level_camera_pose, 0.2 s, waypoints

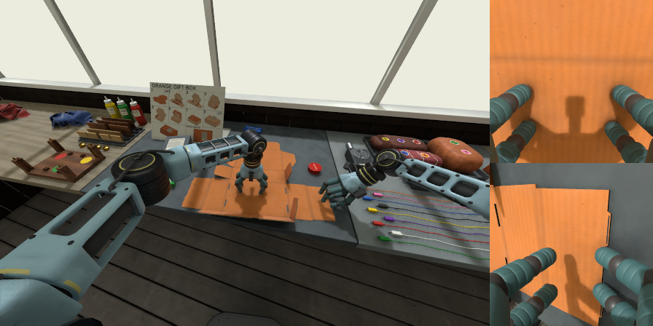R 304 507 357, -54 84 5, 84 54 -9, 32, tips 19 -20 131, 19 28 132, -19 28 132, -19 -21 131. L 23 521 418, 0 100 0, 100 0 -10, 68, tips 19 42 131, 19 -42 131, -19 -41 131, -19 39 131. Base. Head 6 43. Camera 538, 0 68 73, 100 0 0
R576627339446584505584554491032t500500500i500500500m500500500r500500500 L506630354500600500600500490068t500500500i500500500m500500500r500500500 B500500500 E500500

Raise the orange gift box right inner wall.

R574625340438579506578562491019i500487498m500487499 L505634354500600500600500490071t499500500i500496500m500507500r500501501
